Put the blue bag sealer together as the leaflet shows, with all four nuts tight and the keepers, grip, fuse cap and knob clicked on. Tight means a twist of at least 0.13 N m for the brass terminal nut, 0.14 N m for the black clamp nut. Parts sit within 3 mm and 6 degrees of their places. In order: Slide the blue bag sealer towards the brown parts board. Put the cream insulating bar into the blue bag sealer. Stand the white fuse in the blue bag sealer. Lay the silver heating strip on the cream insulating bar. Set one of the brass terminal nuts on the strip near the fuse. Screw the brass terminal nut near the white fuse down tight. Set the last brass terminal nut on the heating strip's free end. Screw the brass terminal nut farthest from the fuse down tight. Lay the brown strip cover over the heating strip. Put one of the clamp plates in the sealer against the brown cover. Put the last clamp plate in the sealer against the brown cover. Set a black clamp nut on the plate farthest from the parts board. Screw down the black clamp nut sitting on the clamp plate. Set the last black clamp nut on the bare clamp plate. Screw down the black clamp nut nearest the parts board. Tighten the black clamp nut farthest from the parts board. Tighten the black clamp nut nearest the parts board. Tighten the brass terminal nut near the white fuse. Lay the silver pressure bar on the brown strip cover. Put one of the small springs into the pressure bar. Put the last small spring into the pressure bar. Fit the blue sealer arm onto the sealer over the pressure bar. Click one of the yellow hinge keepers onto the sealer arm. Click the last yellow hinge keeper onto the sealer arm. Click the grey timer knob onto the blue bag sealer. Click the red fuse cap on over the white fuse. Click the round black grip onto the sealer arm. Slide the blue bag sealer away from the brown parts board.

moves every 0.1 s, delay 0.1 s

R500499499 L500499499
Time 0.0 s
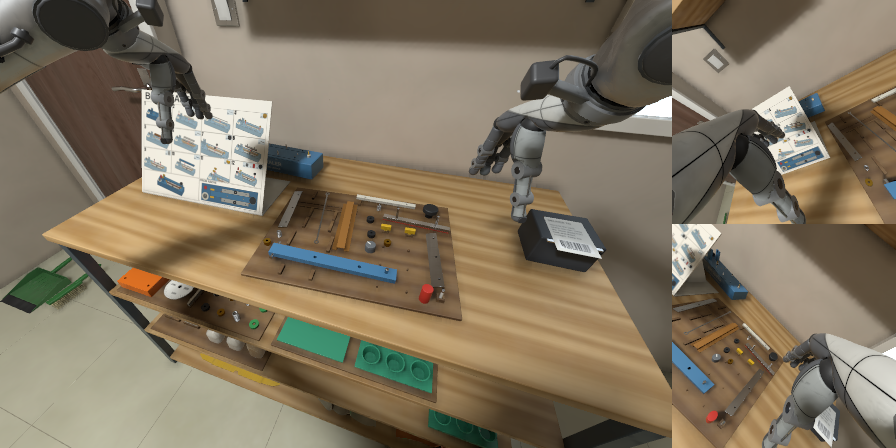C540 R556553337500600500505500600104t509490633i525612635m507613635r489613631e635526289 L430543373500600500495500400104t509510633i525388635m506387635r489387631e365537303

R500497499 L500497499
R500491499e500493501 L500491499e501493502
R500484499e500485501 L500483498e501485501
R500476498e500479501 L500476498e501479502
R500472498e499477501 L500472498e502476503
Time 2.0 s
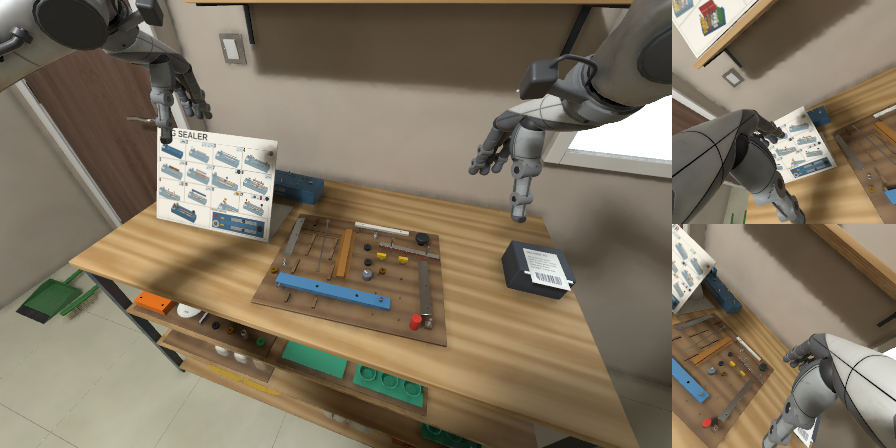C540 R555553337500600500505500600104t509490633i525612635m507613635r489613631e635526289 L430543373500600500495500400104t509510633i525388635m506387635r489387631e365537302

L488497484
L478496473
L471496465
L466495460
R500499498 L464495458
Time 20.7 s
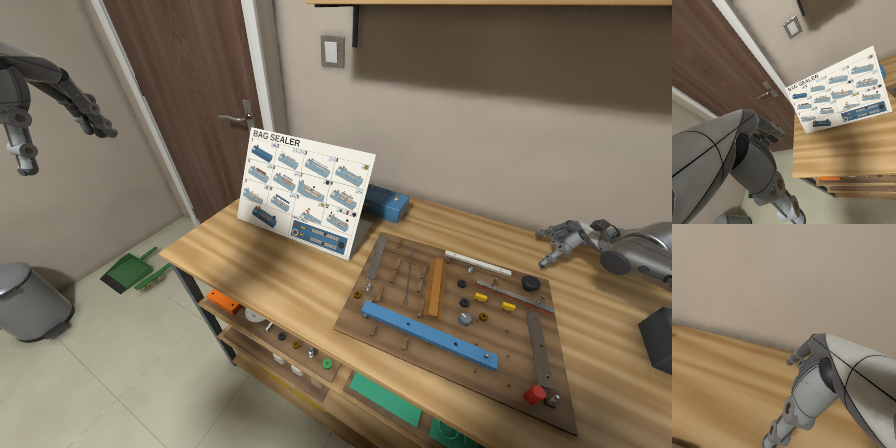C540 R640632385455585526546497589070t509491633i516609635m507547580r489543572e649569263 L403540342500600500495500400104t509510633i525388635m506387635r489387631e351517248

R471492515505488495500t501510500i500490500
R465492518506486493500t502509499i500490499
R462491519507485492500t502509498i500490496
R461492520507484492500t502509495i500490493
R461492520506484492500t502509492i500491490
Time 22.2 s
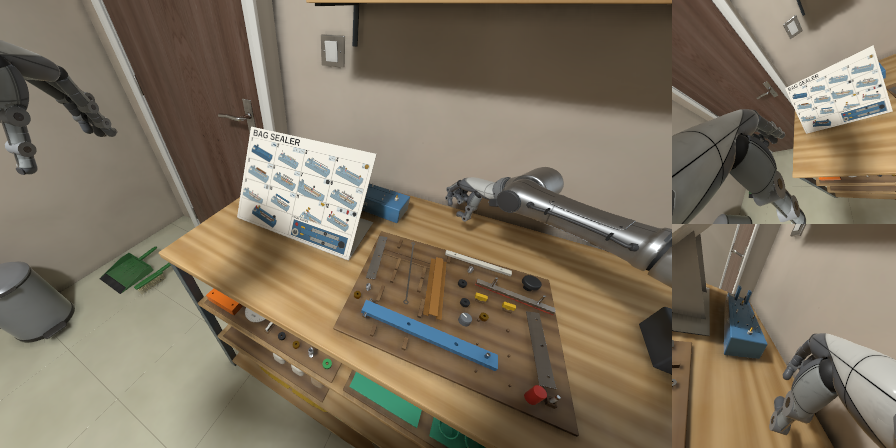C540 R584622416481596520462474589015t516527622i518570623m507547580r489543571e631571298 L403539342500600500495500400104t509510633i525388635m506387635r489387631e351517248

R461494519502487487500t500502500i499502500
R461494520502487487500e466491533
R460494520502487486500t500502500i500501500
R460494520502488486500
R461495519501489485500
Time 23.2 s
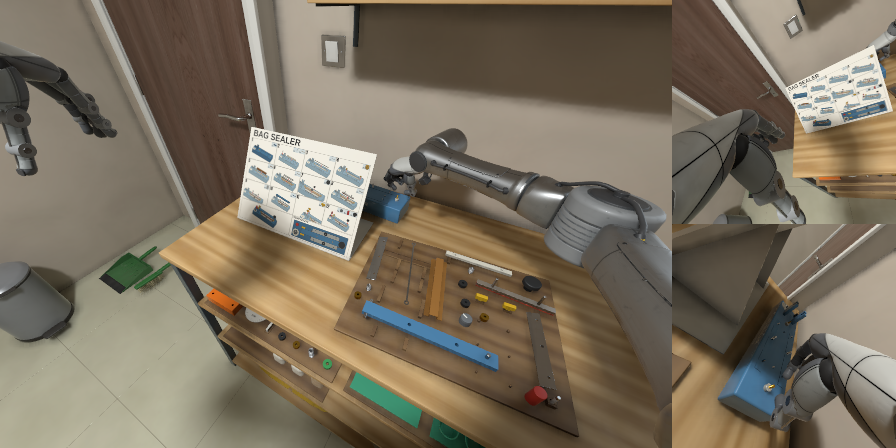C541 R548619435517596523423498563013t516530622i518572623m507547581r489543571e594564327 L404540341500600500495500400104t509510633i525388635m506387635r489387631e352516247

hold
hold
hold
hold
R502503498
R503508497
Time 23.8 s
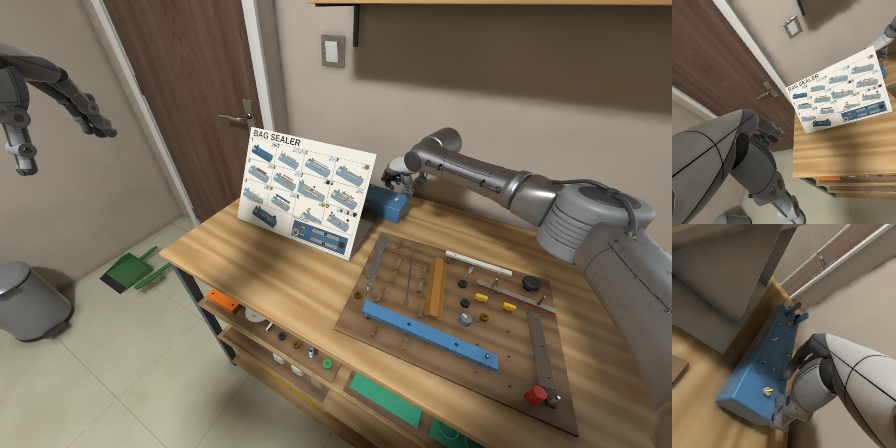C540 R547619435518595524422499563013t516530622i518572623m507547581r489543571e591564328 L404540341500600500495500400104t509510633i525388635m506387635r489387631e351516247

R503512497499500501500
R502513497
R501513498500500500500
R501511498
R501506498
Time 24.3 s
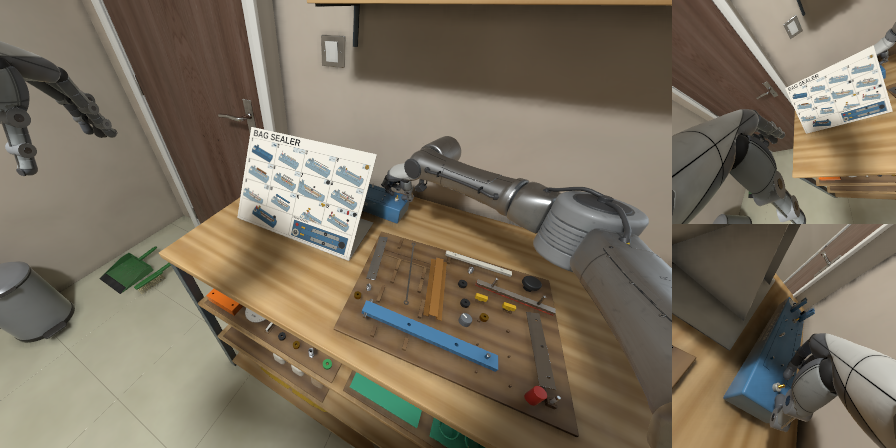C540 R548625435518596523422499563013t516530622i518572623m507547581r489543571e591567327 L404540341500600500495500400104t509510633i525388635m506387635r489387631e351516247

hold
hold
R504499497
R507499495e504497500
R510499494
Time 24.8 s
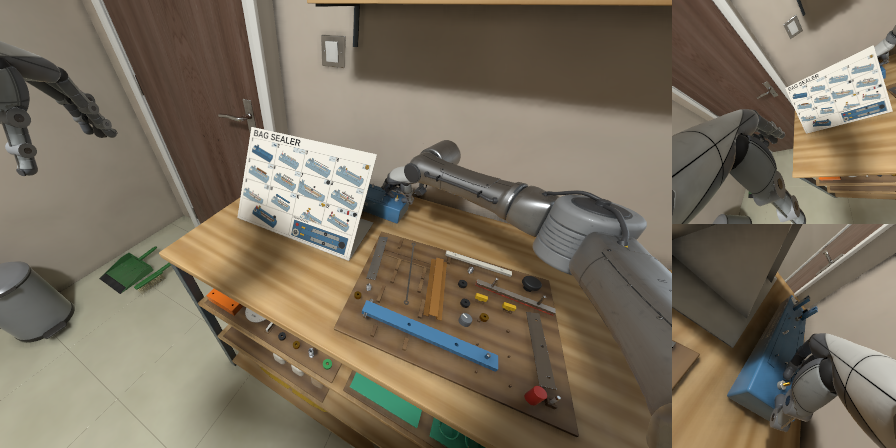C540 R549627434518596523422499563013t516530622i518572623m507547581r489543571e591568327 L404540341500600500495500400104t509510633i525388635m506387635r489387631e351516247

R511499493
R513500492i500498500
R514501491
R516502491i501492499
R516503491i501488498
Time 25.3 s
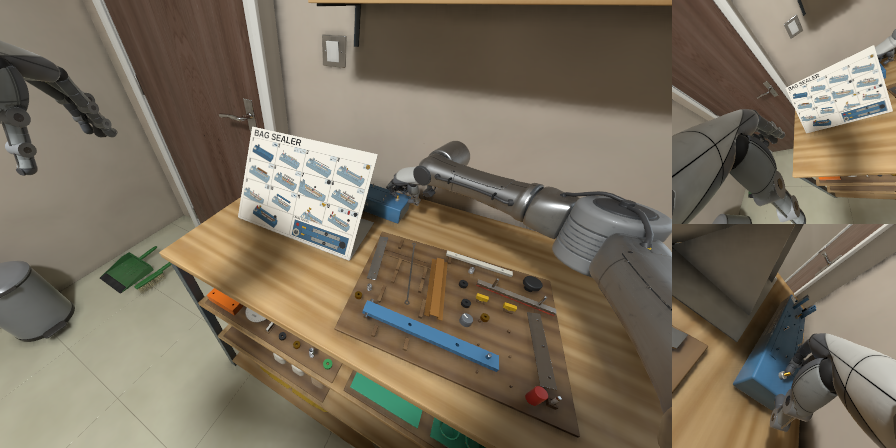C540 R554626432517595524422498563019t516530622i516583626m507547581r489543571e599567324 L404540341500600500495500400104t509510633i525388635m506387635r489387631e352517247

R514505491i502484497
R509503493i502489497
R503501494i501492497
Ri500498499
Ri499504501
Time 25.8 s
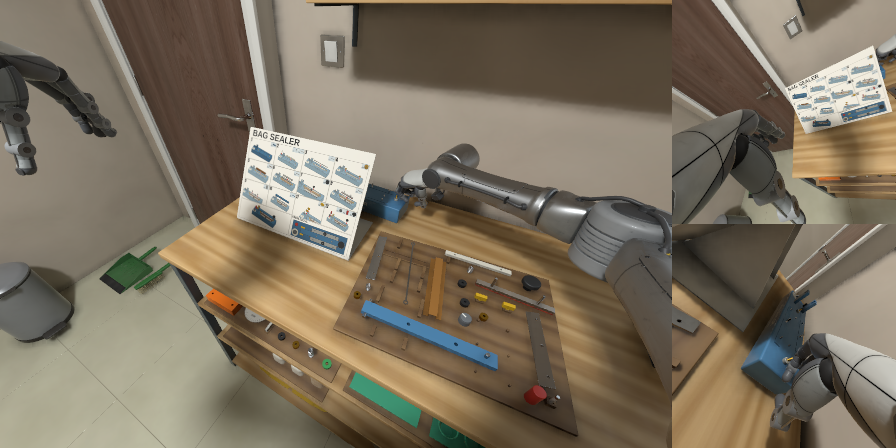C540 R557627429518596523422499563010t516530622i519566622m507547580r489543571e602567322 L403540341500600500495500400104t509510633i525388635m506387635r489387631e351516247

Ri499506502
R501498499
R501494499
R500489499
R500482499
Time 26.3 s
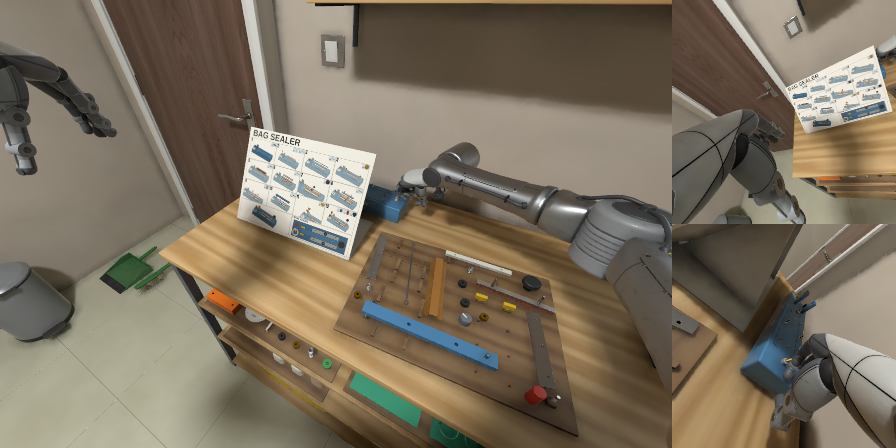C540 R557625429518596523422499563013t516530622i518572624m507547581r489543571e602566322 L403540341500600500495500400104t509510633i525388635m506387635r489387631e351516247

R501478499
R501480498
R501485498
R500492499
hold
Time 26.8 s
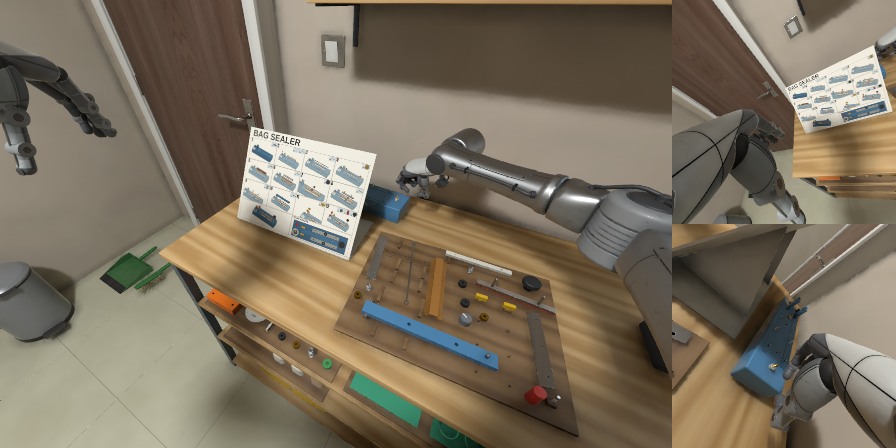C540 R558617429518596523422499563013t516530622i518572624m507547581r489543571e603563322 L403540341500600500495500400104t509510633i525388635m506387635r489387631e351516247

hold
hold
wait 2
R502499498
hold
hold
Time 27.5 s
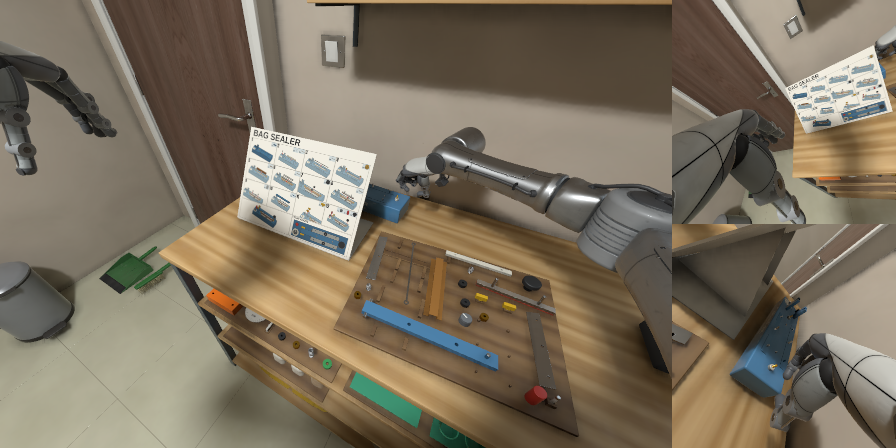C540 R558617429518596523422499563013t516530622i518572624m507547581r489543571e603562322 L403540341500600500495500400104t509510633i525388635m506387635r489387631e351516247

hold
Rt500499501i500502502
Rt498493507i498510508
Rt496479512i498525512
Rt494467509i499529508
Rt495471503i501523502
Ri501514498
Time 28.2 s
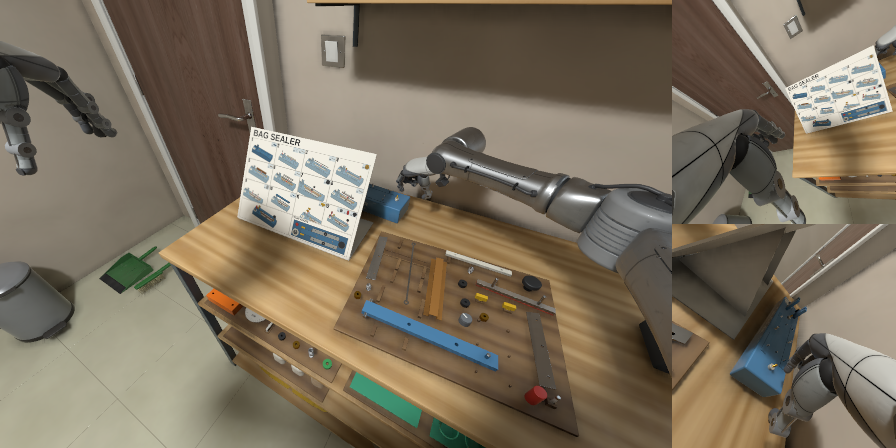C540 R558617429518596523422499563047t512509634i516598636m507547581r489543571e603562322 L403540341500600500495500400104t509510633i525388635m506387635r489387631e351516247

hold
Rt499496499
Ri500504499
R500498499501503502500t501505501i500499500
R499496499502507506500t502510501i500495500
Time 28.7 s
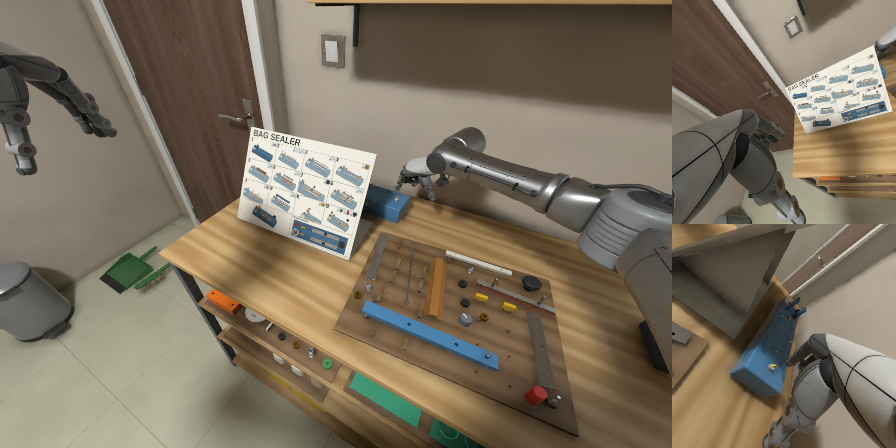C540 R558617429518596523422499563071t509490633i516608636m507547581r489543571e603562322 L403540341500600500495500400104t509510633i525388635m506387635r489387631e351516247

R498496500503510510500t502512500i500491500
R497496501503511512500t502510500i500491500e506507495
R497497501503512513500t502509500i500491500
R497497501502513514500t502510500i500490500
R497498501501513514500t502510500i500490500
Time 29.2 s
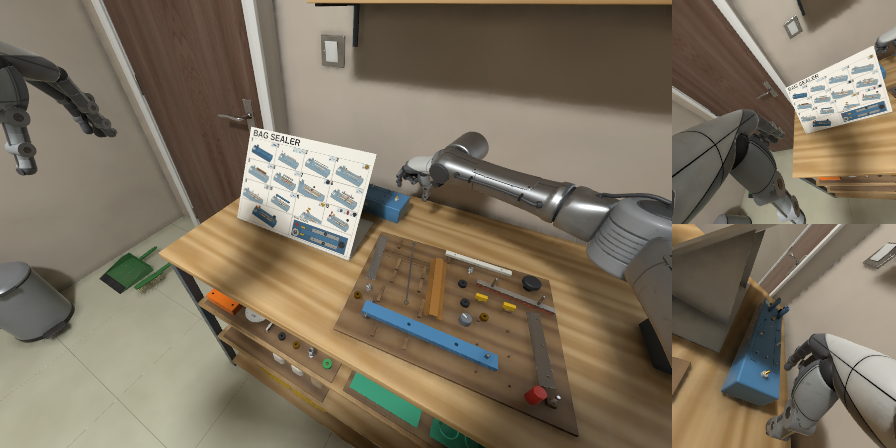C540 R556616430506597525435485575049t511506634i517596636m507547581r489543571e607565320 L403540341500600500495500400104t509510633i525388635m506387635r489387631e351516247

R497499501501512514500t502511500i500490500
R497499501501512514500t502510500i500490500
R497499501500512514500t501508500i499489500
R497499501500512514500t501507500i500489499
R497499501499511514500t501507501i500494500
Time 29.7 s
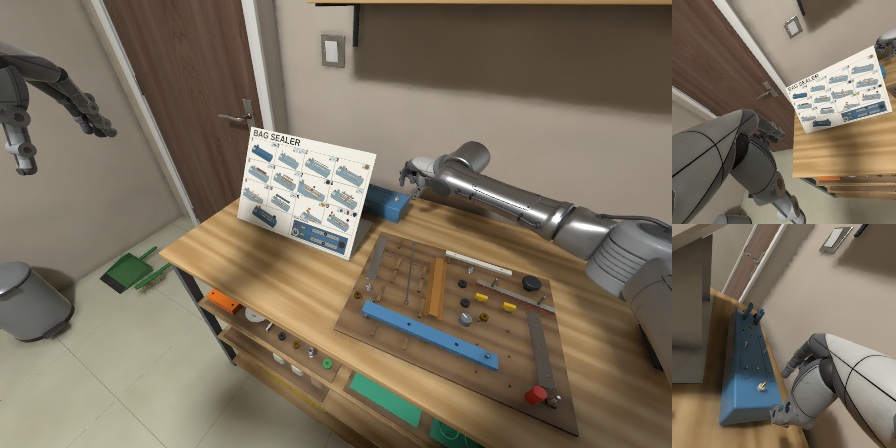C540 R553615431487596526460471587025t514522634i516580636m507547581r489543571e609574317 L403540342500600500495500400104t509510633i525388635m506387635r489387631e351516247

R497500501498511515500t501507500i500495500
R497500501498511515500t500506498i501490498m500500499
R497500501498511514500t500501500i500498500
R497500501497510515500t500502500i500498500
R497501502496510515500t501511498i501491498m500500498r500500498
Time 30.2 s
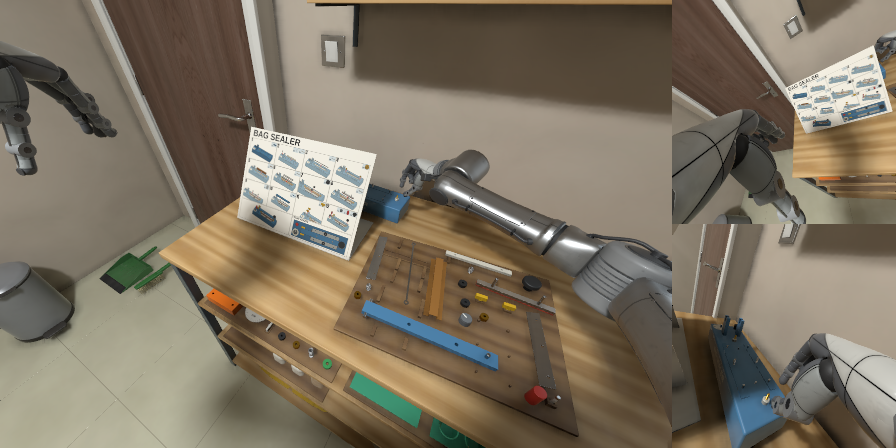C540 R550615433466590527489468594011t515530634i517569635m507547580r489543571e607584314 L403540342500600500495500400104t509510633i525388635m506387635r489387631e351516247

R497500502496510515500t500500501i499501500m500500501r500500501
R496501501496509515500t499497501r500500501
R497500501496508515500t499494501
R497501501495508516500e493508501
R497501502494508516500
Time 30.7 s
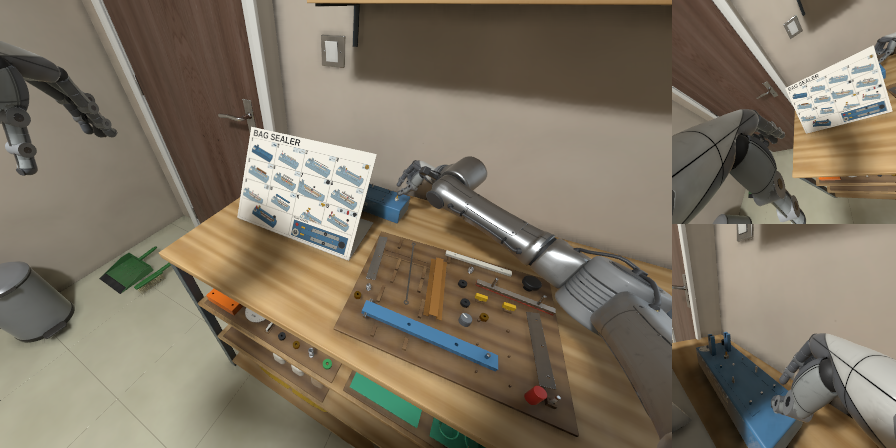C540 R548615434449582527510475596010t515531634i516569635m507547581r489543571e604590314 L403540342500600500495500400104t509510633i525388635m506387635r489387631e351516247

R497501502494507516500i500501500
R497502501494506516500
R497504501494506515500
R498506501494505513500
R498505500496503510500
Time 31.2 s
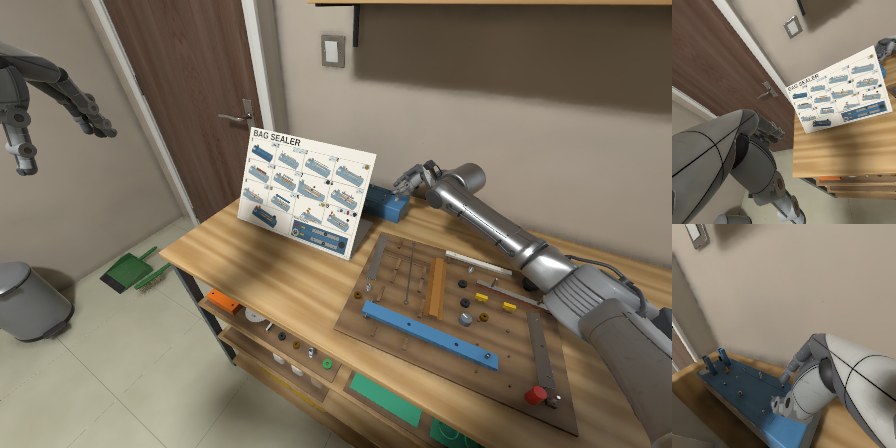C540 R545617435429566525528494596012t515531634i516570635m507547581r489543571e600595313 L403540342500600500495500400104t509510633i525388635m506387635r489387631e351516247

hold
hold
hold
R502503499
R502508499499501500500
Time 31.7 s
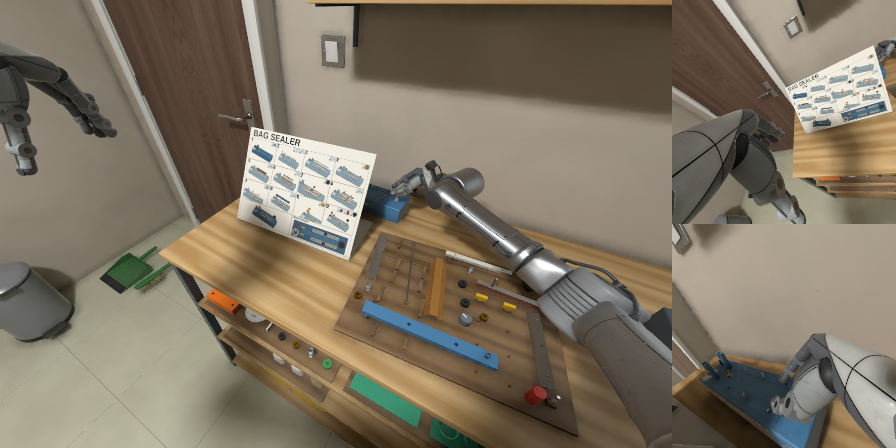C540 R544618436426562525530498595012t515531634i516570635m507547581r489543571e600596313 L403540342500600500495500400104t509510633i525388635m506387635r489387631e351516247

R502512498
R501512498
R500512499
R500509499
R501505499
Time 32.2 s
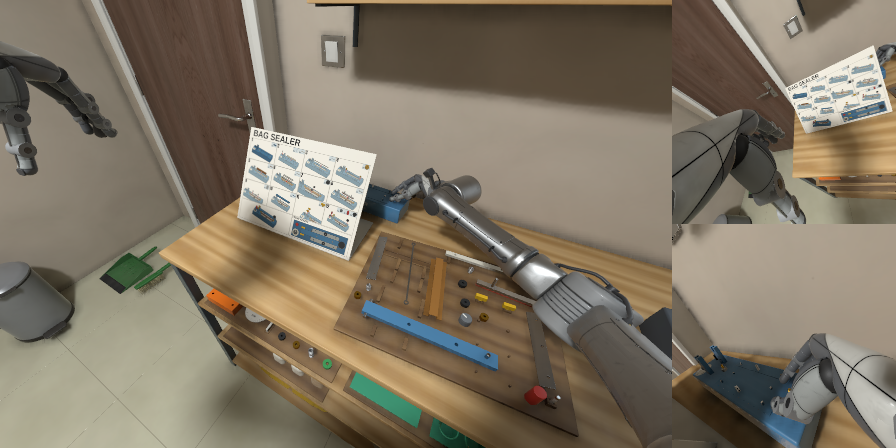C540 R544624436426562525531499595012t515531634i516570635m507547581r489543571e598598313 L403540342500600500495500400104t509510633i525388635m506387635r489387631e351516247

R501501498
hold
hold
Rt500501500i500499500
Rt500504500i500496500
hold
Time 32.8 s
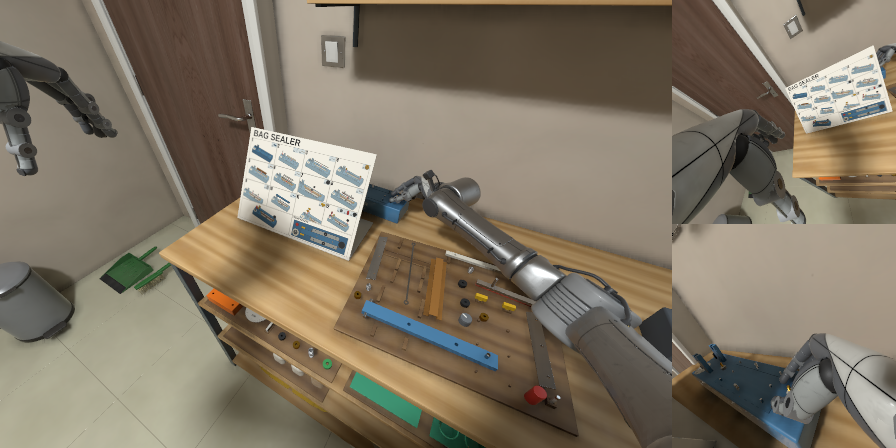C540 R544625435426562525531499595009t516532634i517569635m507547581r489543571e598598313 L403540342500600500495500400104t509510633i525388635m506387635r489387631e351517248

Rt500504500i500496500
Rt500504500i500496500
Ri501496500
Rt501504500i501496500
Rt501504500i501496500
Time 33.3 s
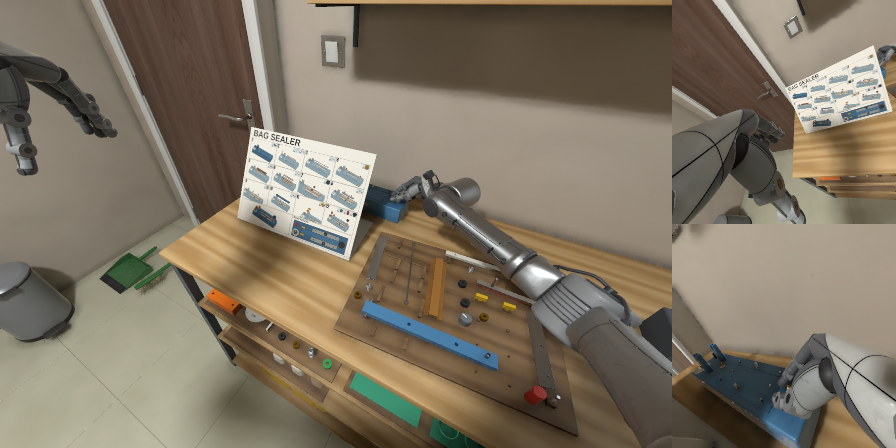C540 R544625435426562525531499595001t516537634i517563635m507547581r489543571e598598313 L403540342500600500495500400104t509510633i525388635m506387635r489387631e351517248

Rt501504500i500496500
Rt501504500i500496500
Rt500504500i500496500
Rt500504500i500496500
Rt500501500i500498500
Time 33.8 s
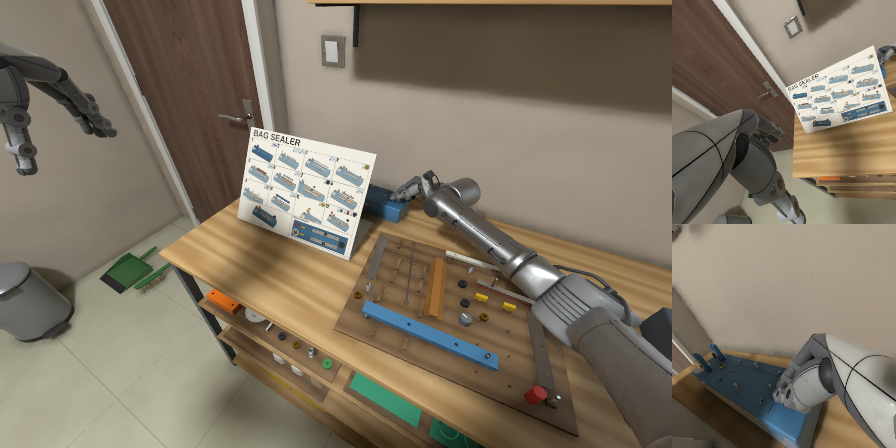C540 R545625435426562525531499595000t517543634i518558636m507547581r489543571e598599313 L403540342500600500495500400104t509510633i525388635m506387635r489387631e351517247

Rt500504498i501494498m500500498r500500499
Rt500505498m500500497r500500497
Rm500500496r500500497
Rt502516495i503487495m500500497r500500497
Rt502519493i503484493m500500497r500500497
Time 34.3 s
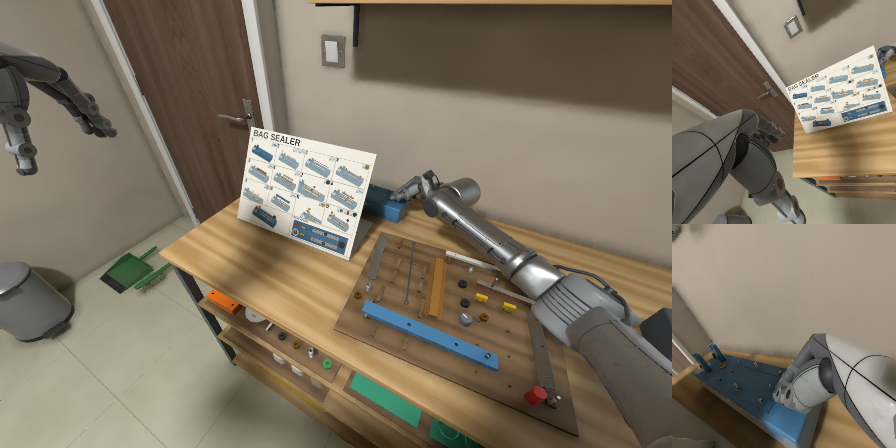C540 R544625435426562525531499595000t517542634i518554635m507547577r489543568e598598312 L403540342500600500495500400104t509510633i525388635m506387635r489387631e351516247

R504499497t502519493m500500497r500500497
R507500496t501510498i499496499m500500497r500501497
R509500495t503524491i503481491m500500497r500501497
R510501494t503528489i504476489m500500497r500501498
R511501493t503530487i505471485m500501497r500501498
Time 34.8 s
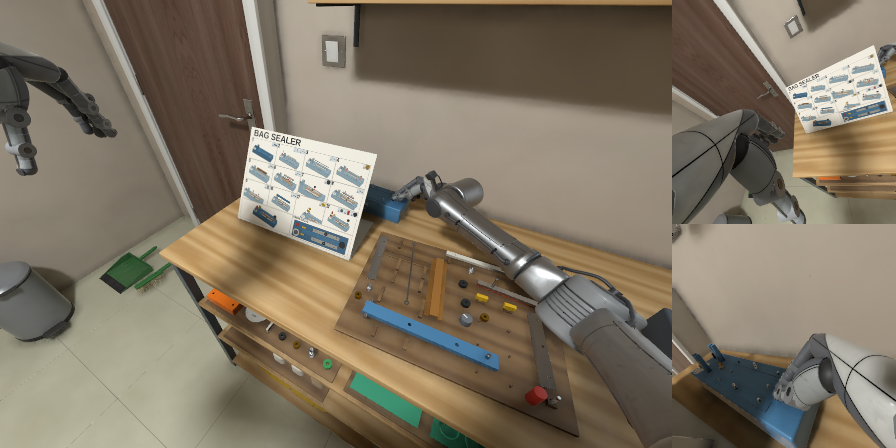C540 R547625435426562525531499595000t518545634i518555636m507547572r489544563e600598312 L404540341500600500495500400104t509510633i525388635m506387635r489387631e352516247

R512501492t504531485i507467482r500501498
R515501491t504533482i507464479m500501498r500501498
R517501491t504534482i507462478m500501498
R519501491t504532482r500501499
R519501492t504532482
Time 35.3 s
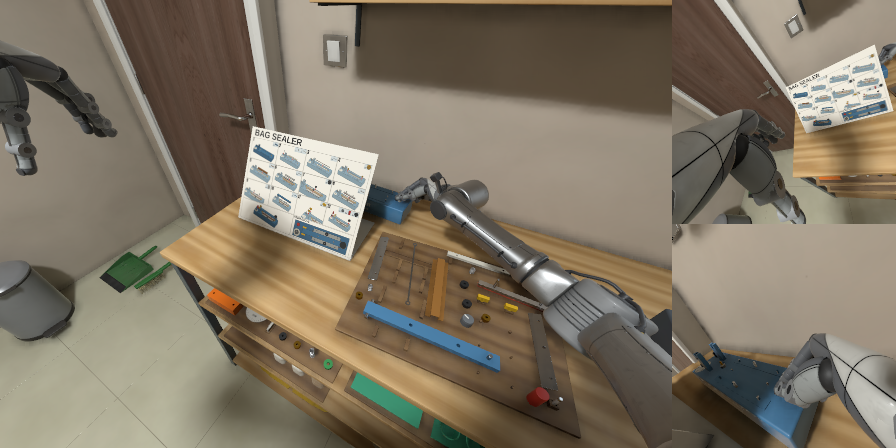C541 R549625432425562524530499595000t518550633i519556636m507549568r489546561e603599310 L404540341500600500495500400104t509510633i525388635m506387635r489387631e352516247

Rt504531482i507462478
R513501495t504532482
Rt504531483
Rt504531483
R511501496t504531483
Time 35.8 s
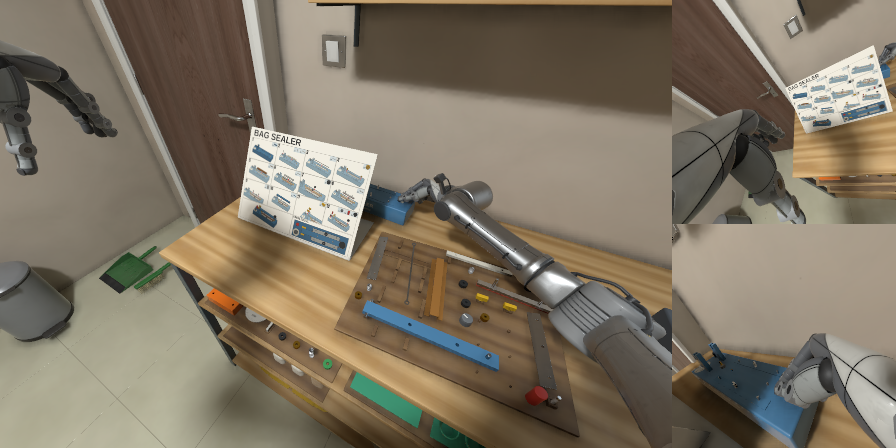C541 R551625432425562524530499595000t518550633i519556636m507549568r489547560e604599309 L404540341500600500495500400104t509510633i525388635m506387635r489387631e352517247

R513501495t504531483
R517501493t504531483
R521501491t504531483
R525501488t504531483
R530501486t504531483
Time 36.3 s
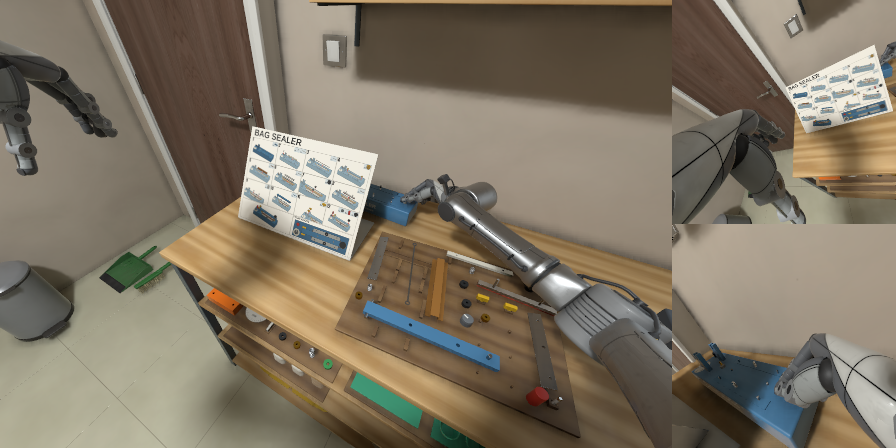C541 R554625430425562524530499595000t519550633i519556636m507549568r489547560e608599306 L404540341500600500495500400104t509510633i525388635m506387635r489387631e352517247

R533501484t504531483e522495487
R536501483500500499500t504531483e523493486
R536501482t504531483e522494485
R538501482t503531483
R538501482t503531483
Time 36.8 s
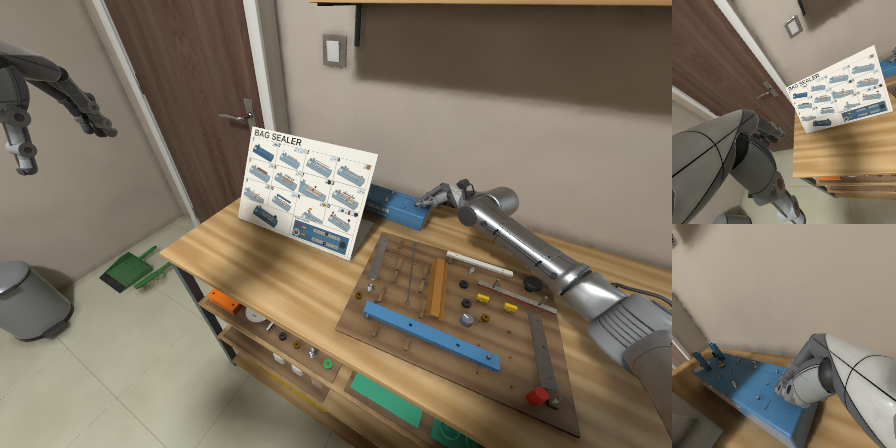C541 R564625424426563524529498596000t519550633i519556636m507549568r489547560e615597301 L404540341500600500495500400104t509510633i525388635m506387635r489387631e352517247

R537501482500500500500t504531483
R537501482t503531483
R537501482500500501500t503531483
R537501482t503531483
R537501482t503531483
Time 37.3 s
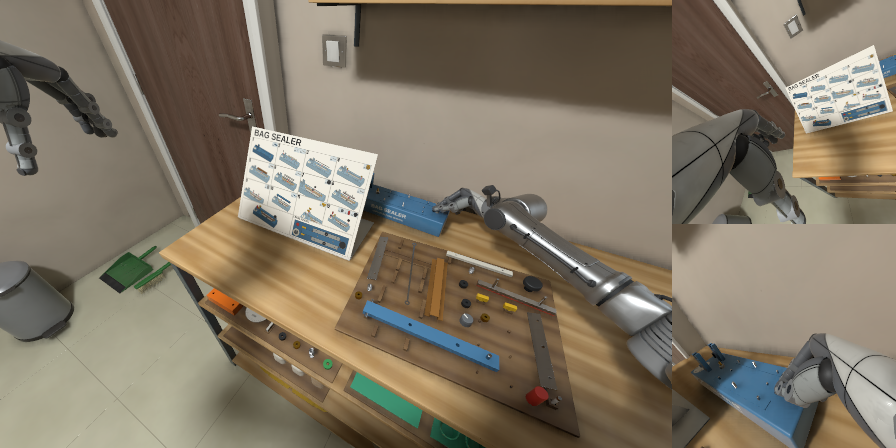C541 R578625417425562523528498596000t519550633i519556636m507549568r489547560e626595293 L404540341500600500495500400104t509510633i525388635m506387635r489387631e352517247

R537501482500500500500t503531483
R537501482t503531483
R538501481t503531483
R537501481500500500500t503531483
R536501482t503530483
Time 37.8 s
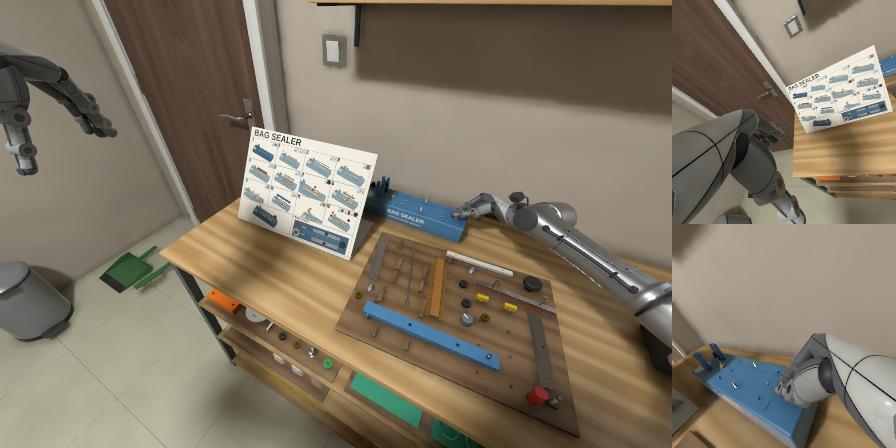C541 R591625410425562522527498596000t519551633i519556636m507549568r489547560e633592286 L404540341500600500495500400104t509510633i525388635m506387635r489387631e352517247

R537501482t503530483
R537501481499500499500t503530483e513490486
R538501481t503530483
R538501481500500500500t503530483
R538501481t503530483
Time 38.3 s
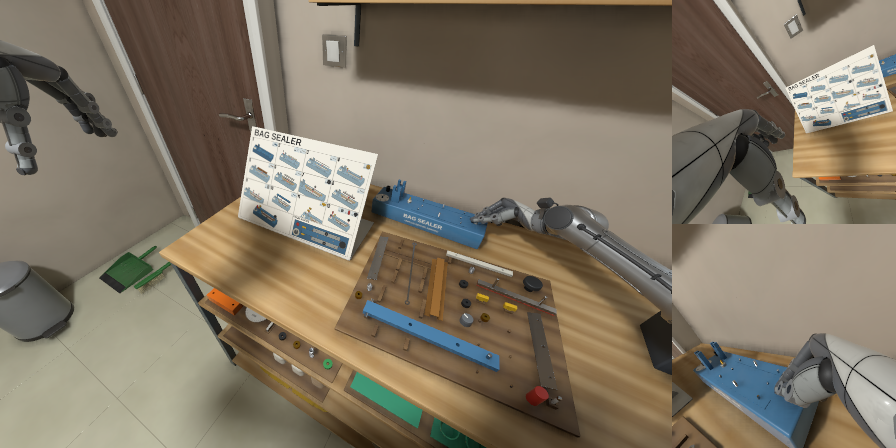C541 R603625404425562521526499597000t519551633i519556636m507549568r489547560e638589279 L404540341500600500495500400104t509510633i525388635m506387635r489387631e352517248

R537500481t503530483
R536501482500500500500t503530483
R536501482t503530483
R537501481t503530483
R537500481t503530483
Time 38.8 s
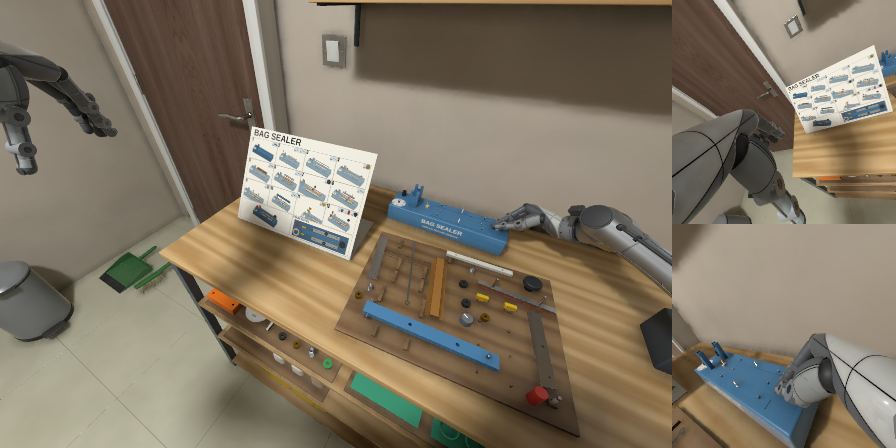C541 R615625398424562520525498597000t519551633i519556636m507549568r489547560e640588275 L404540341500600500495500400104t509510633i525388635m506387635r489387631e352517248

R536501481500500499500t503530483
R536501481t503530483
R535501482t503530483
R536501482t503530483
R534501482500500500500t503530483
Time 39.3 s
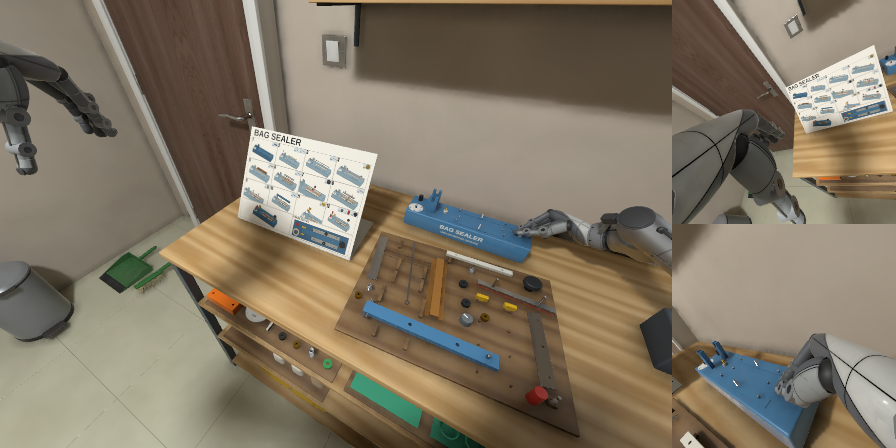C541 R627625391424562520524498597000t519551633i518556636m507549568r489547560e643588270 L404540342500600500495500400104t509510633i525388635m506387635r489387631e352517248

R533501483t503530483
R529501485t503530483
R526501486t503530483
R523501488t503530483
R520501490t503530483
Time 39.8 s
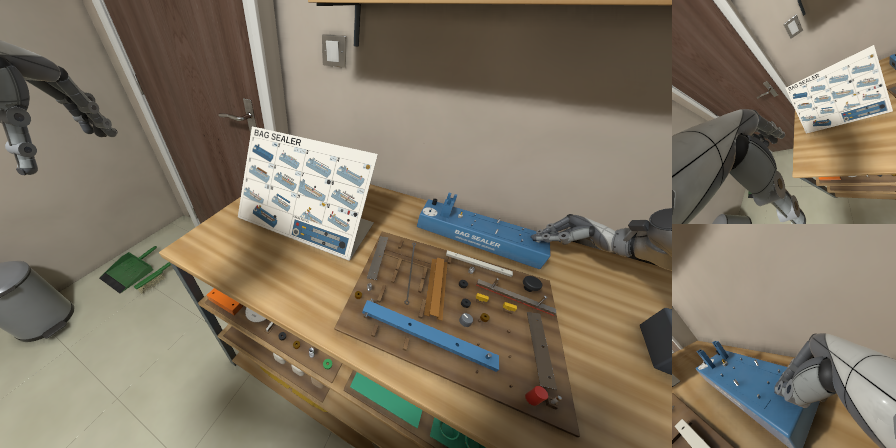C541 R636625386424562519523498597000t519551633i518556636m507549568r489547560e643587268 L404540342500600500495500400104t509510633i525388635m506387635r489387631e352517248

R516500492t503530483
R512500494t503530483e502495501
R508500495t503530483
R504499497t503530483
R501499497t503530483
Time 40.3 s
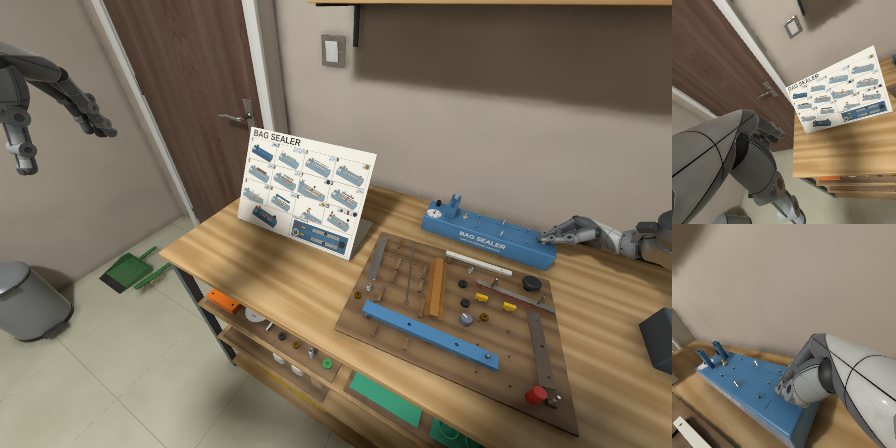C540 R638625385424562519523498597000t519551633i518556636m507549568r489547560e644586268 L404540342500600500495500400104t509510633i525388635m506387635r489387631e351517248

R500498498t503530483
R500498498t503530483
R500498498500500500500t503529483
Rt504529483
Rt504529483
Rt502523488i505471485
Rt501508497i502489496
R500499498t500499500i500501500
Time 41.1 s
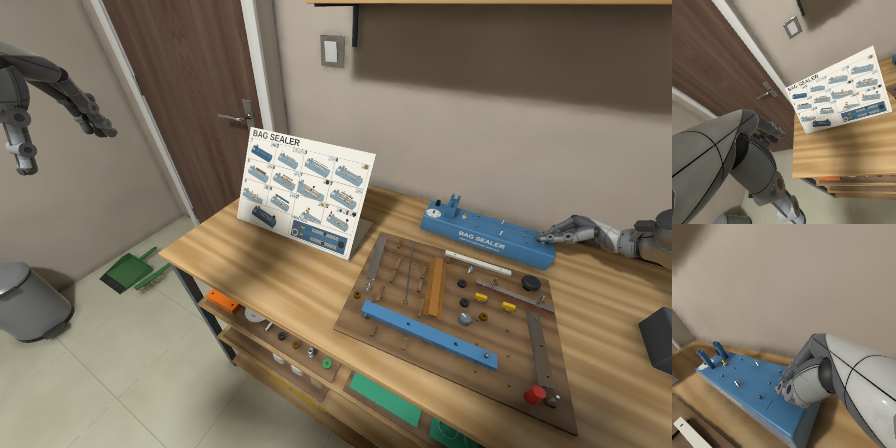C540 R637625385424562519524499597000t519551633i519556636m507549568r489547560e643586267 L403540342500600500495500400104t509510633i525388635m506387635r489387631e351517248

R500499498
hold
Rt500500499i500499499
Rt500498500i500500499
Rt498492500i499504499m500498503r500498504
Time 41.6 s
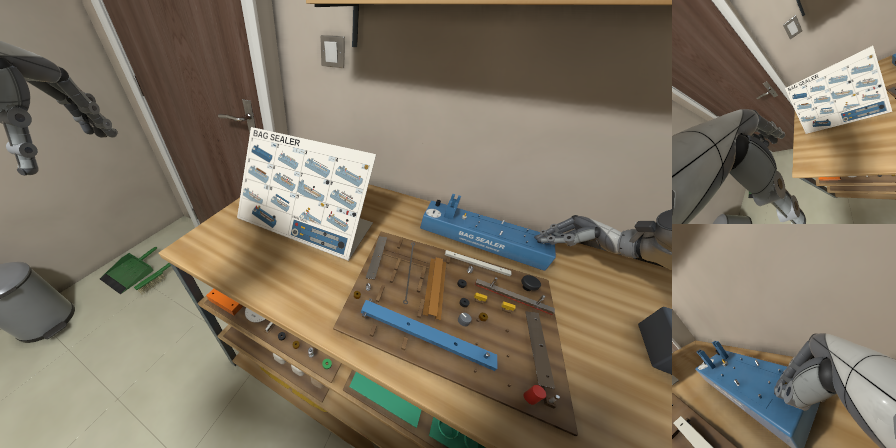C540 R637625385424562519524499597000t518548632i518561636m507549568r489547560e643586267 L403540342500600500495500400104t509510633i525388635m506387635r489387631e351517248

Rt498487501i499507499m500499504r500499506
Rt497485501i498510500m500499508r500499506
Rm500500505r500499506
Rt499493501
Rt499495501i500501500m500500502r500499503
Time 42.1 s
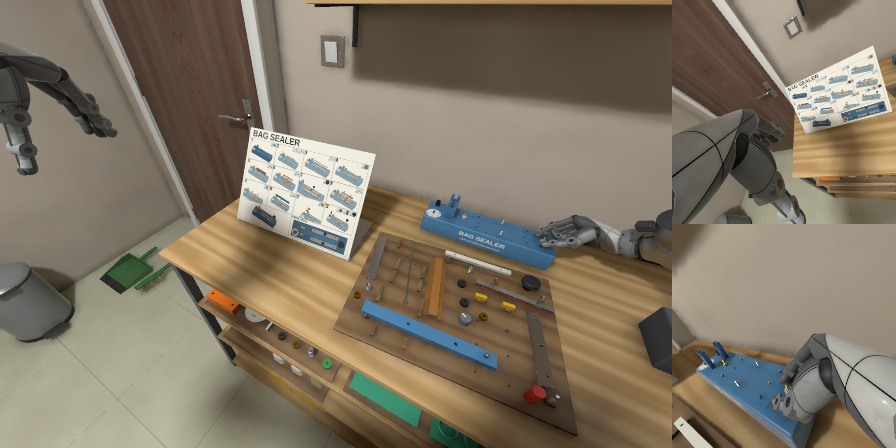C540 R637624385424562519524498597009t516533633i516571636m507547576r489544569e643586267 L403540342500600500495500400104t509510633i525388635m506387635r489387631e351517248

Rt499495501m500500502
Rm500500502
Rm500500502r500500501
Rt499496501m500500502
Rm500500502
R499499499
R499494499
R500489499
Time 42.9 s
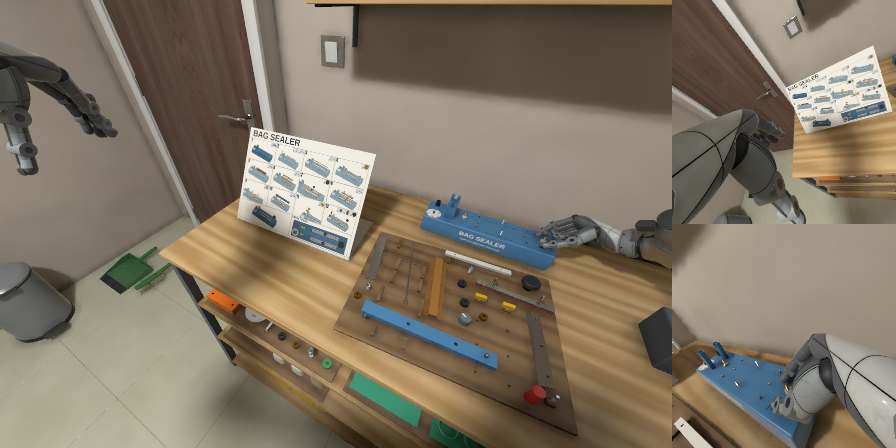C540 R637624385424562519524499597013t515530634i516571636m507547580r489544571e643586267 L403540342500600500495500400104t509510633i525388635m506387635r489387631e351517248

R500485499t500501500
R500485499
R499489499t501502500
R499495499
hold
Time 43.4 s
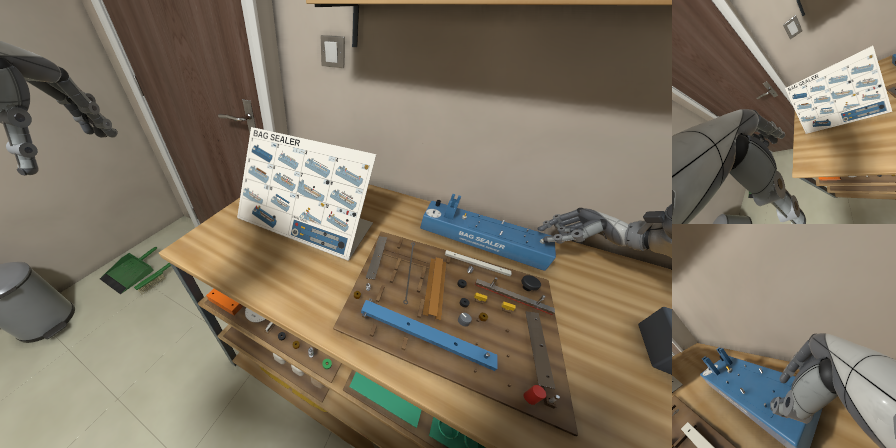C540 R637619385424562519524498597013t515530635i516571636m507547580r489544571e645583267 L403540342500600500495500400104t509510633i525388635m506387635r489387631e351517248

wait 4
R498498499
hold
hold
hold
Rt500499500i500502500m500500501
Rt498491501i500512502m499501510
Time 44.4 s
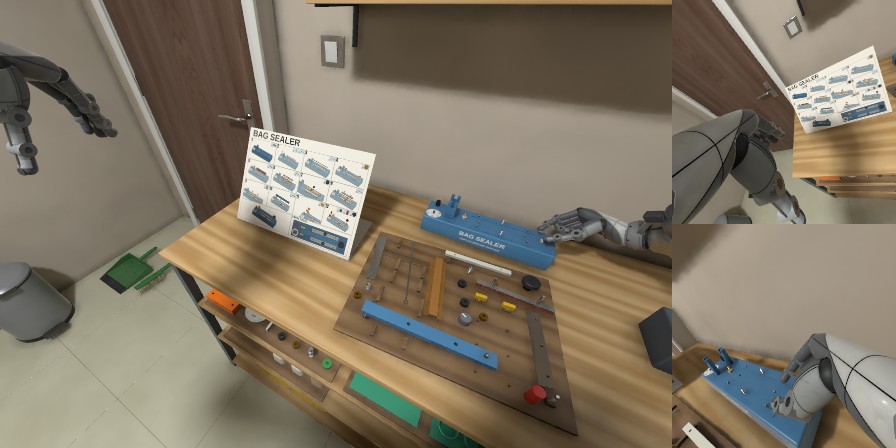C540 R637618385424562519524499597013t515530635i516572636m507547580r489544571e645583266 L403540342500600500495500400104t509510633i525388635m506387635r489387631e351517248

Rt496477501i502525502m498515536
Rt495467499i506533499m497544550
Rt496472497i505525497m499559539
Rt497482497i507515497m502542515
Rm503523502
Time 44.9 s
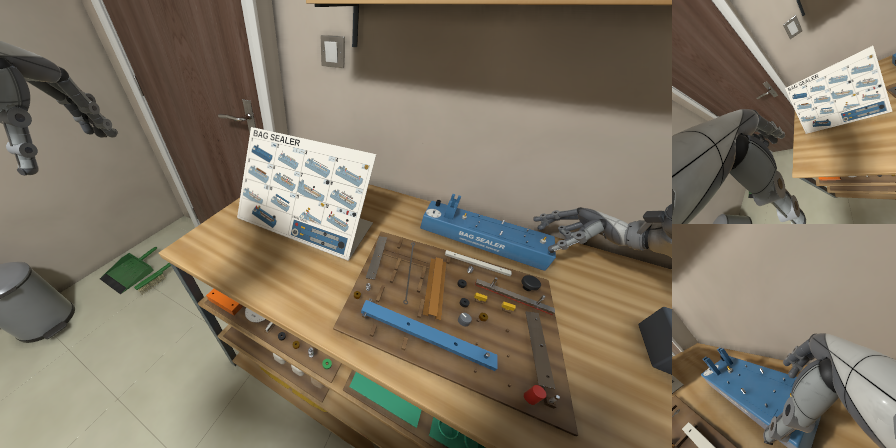C540 R637618385424562519524498597092t509495634i522609636m505598635r489544571e645583266 L403540342500600500495500400104t509510633i525388635m506387635r489387631e351517248

Rm502510500
hold
R498498499500501499500t501506501i500496501m500493500
R495496498499501497500t501509501i500492501m500489500
R491495496498501495500t502511500i500490500m500489499
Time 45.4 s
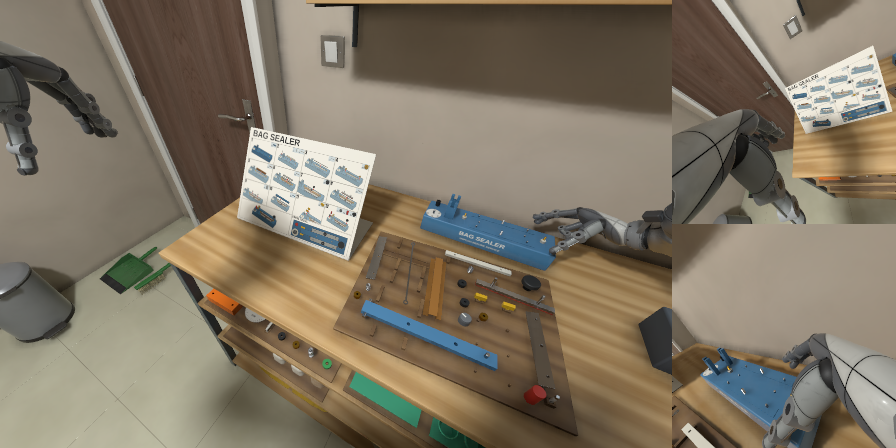C540 R636618385425564520524499597094t510495634i526608636m507605636r489544571e645582265 L403540342500600500495500400104t509510633i525388635m506387635r489387631e351517248

R486494495497502492500t502510500i500491500m500491500
R483494495496503490500t502510500i500491500m500491500
R481495494496503490500t502510500i500490500m500490500
R481496494497502490500t502510500i500490500m500489500
R481497494497502490500t502510500i500490500m500489500
